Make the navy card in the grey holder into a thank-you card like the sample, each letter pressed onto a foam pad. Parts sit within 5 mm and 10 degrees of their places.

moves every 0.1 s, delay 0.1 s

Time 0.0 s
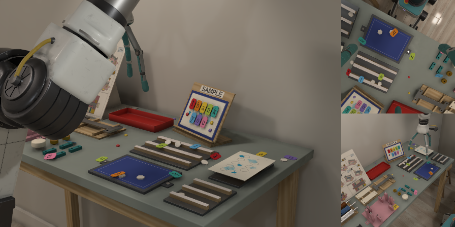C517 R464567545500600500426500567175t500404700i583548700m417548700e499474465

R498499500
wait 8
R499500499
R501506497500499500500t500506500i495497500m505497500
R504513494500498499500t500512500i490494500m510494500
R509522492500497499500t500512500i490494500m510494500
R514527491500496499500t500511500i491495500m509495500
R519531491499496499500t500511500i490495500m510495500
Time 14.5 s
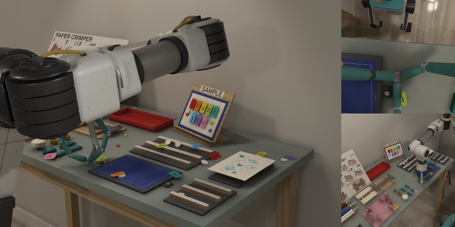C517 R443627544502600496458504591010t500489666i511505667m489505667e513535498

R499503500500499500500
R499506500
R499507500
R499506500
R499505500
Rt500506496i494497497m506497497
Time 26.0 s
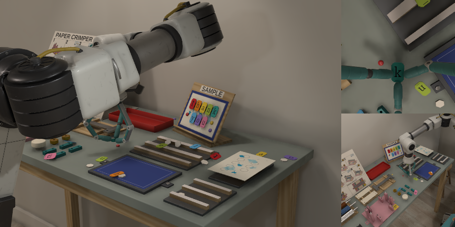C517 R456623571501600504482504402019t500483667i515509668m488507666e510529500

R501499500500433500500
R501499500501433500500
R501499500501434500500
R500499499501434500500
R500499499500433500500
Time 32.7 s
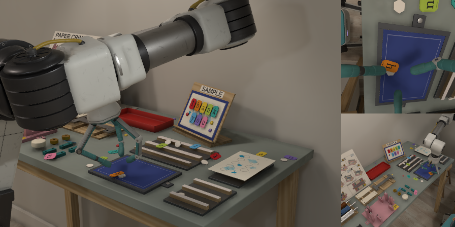C517 R467620527525596509585474545046t500470667i526515667m475514667e523521482

Re497490499
Re497488499
Re497489499
Re497489499
Re497488499
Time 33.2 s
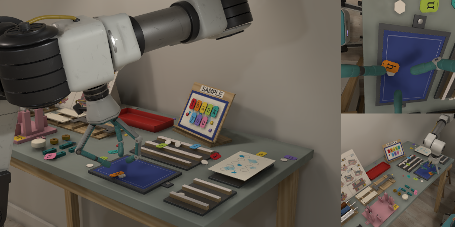C517 R466620527525596509585474545046t500470667i526515667m475514667e521516483

Re497488500
R499499500e496487500
Re496488501
Re497488501
Re497490501
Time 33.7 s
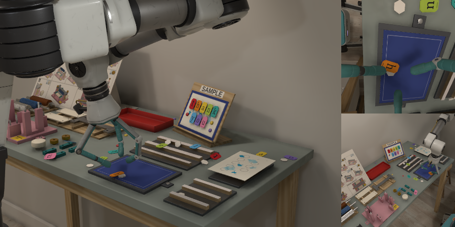C517 R467620527525596509585474545046t500470667i526515667m475514667e519511484

Re497491501
R499499500
Re499493500
R498498500e498492501
Re498491501
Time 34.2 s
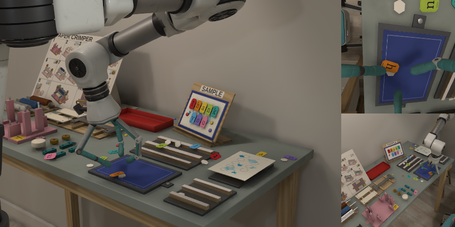C517 R467620527525596509585474545046t500470667i526515667m475514667e518508485

hold
Re499495500
R499499499
hold
hold
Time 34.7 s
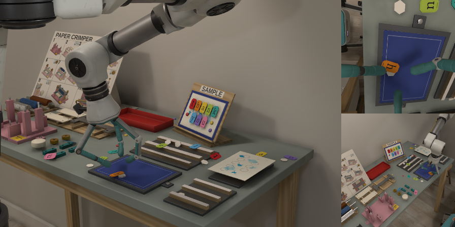C517 R466620527525596509585474545046t500470667i526515667m475514667e517505485

hold
R501502491503507499500
R502504484505512498500
R502505483505511498500
hold
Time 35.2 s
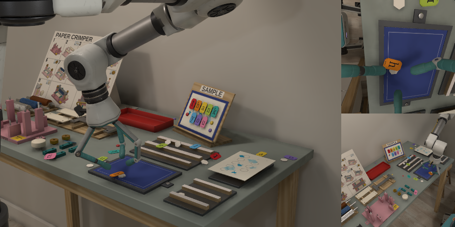C517 R467621524527596510588472537046t500470667i526515667m475514667e517506485

hold
hold
hold
R498504501
R497508502
R497510502
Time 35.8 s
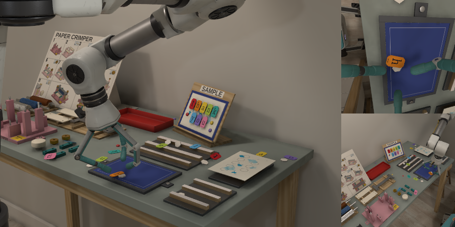C517 R468622522528595511589470534046t500470667i526515667m475514667e518507484

R498509501
R499507500
R499505500
R501503503
R504501506
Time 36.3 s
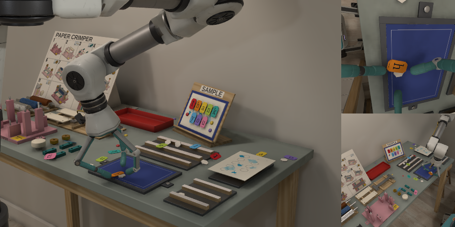C517 R467626523528595511589470534046t500470667i526515667m475514667e517510485

R507500509
R509499510
R509499511
R509499511
R508499510
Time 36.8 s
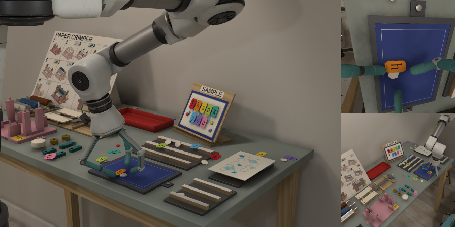C517 R470626526528595511589470534046t500470667i526515667m475514667e517509484

R507499509
hold
R502499503
hold
hold
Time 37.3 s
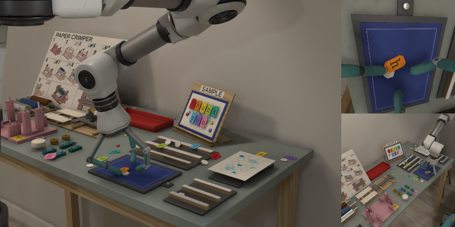C517 R473626529528596511589470534046t500470667i526515667m475514667e518509484

hold
hold
R500499503
R500499507
R501499510
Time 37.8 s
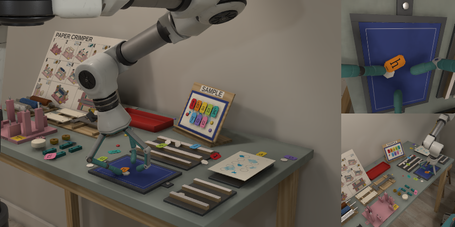C517 R474626530528595511589470534046t500470667i526515667m475514667e518509483

R501499511
R502499511500500499500
R501499510
R501499507
hold
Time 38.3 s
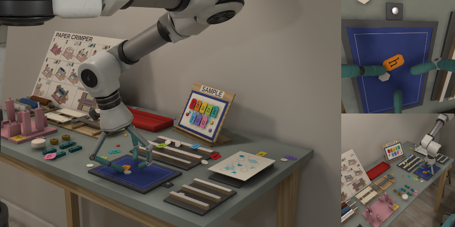C517 R475626534528595511589470534046t500470667i526515667m475514667e517509485

hold
hold
R499495499
R498492499500501501500t500503500i498499500m502499500
R496490502498503506500t500505500i496497500m504498500
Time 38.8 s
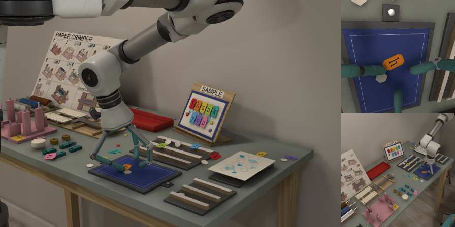C517 R475626535528595511589470534046t500470667i526515667m475514667e517509485

R493492505497505512500t500505500
R491492510495507518500t500504500i496498500m504498500
R490493512494508522500t500502499i498499499m502499499
R490493512494508521500t500503499i496498499m503498499
R492494510495507518500t500501500i499500500m501499500
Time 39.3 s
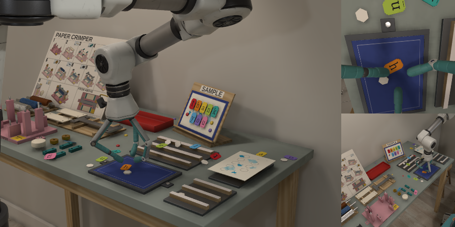C517 R471623537509600503596490527033t500477667i520512667m480512667e521510480

R494496507497504512500t500502499i497499499m503498499
Rt500499501i501500501m499500501
hold
Ri501500501
R499499500
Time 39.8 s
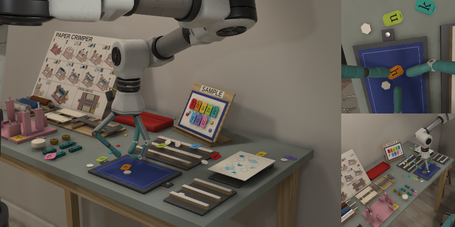C517 R469622539496600499597504523032t500477668i519511667m481511667e523514476

hold
R499503500
R498510500
R498516500
R498517500
R499514500
R499510500
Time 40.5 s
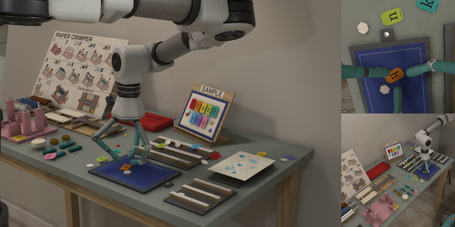C517 R469626539496600499597504523032t500477668i519511667m481511667e522517476

R498506499
hold
hold
R499500500
Rt500505500i496498500m504498500
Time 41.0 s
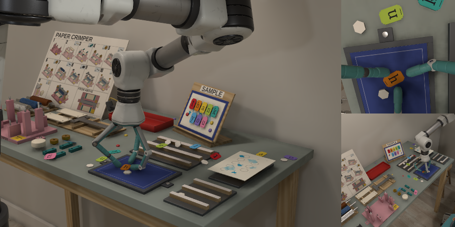C517 R468629539496600499597504523032t500478667i519511667m481511667e522518476

hold
Rt500505500i496498500
Rt500504500i496498500m504498500
Rt500502499i498499499m502499499
Rt500502499i498499499m503498499
